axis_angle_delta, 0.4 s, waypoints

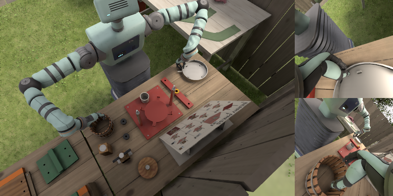R 390 -376 136, 0 0 -100, -11 99 0, 64, tips 13 1 104, 18 78 105, 4 78 105. L 334 308 16, 32 21 -92, 77 51 38, 0, tips 13 -35 104, 18 -45 105, 3 -45 105. Base. Camera 789 -261 966, -38 21 -90, 57 82 -5

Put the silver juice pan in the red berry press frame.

right position: 0.0 0.1 0.0; gripper: 6.5; thumb: 0.0 0.0 0.0; index: 0.0 0.0 0.0; middle: 0.0 0.0 -0.1
left position: 0.0 -0.2 3.3; rotation: 0.49 -0.71 -0.51 0.5; thumb: 0.6 -3.6 -2.5; index: -0.2 2.4 -1.4; middle: 0.1 1.4 -0.8
base: 0.0 0.0 0.0
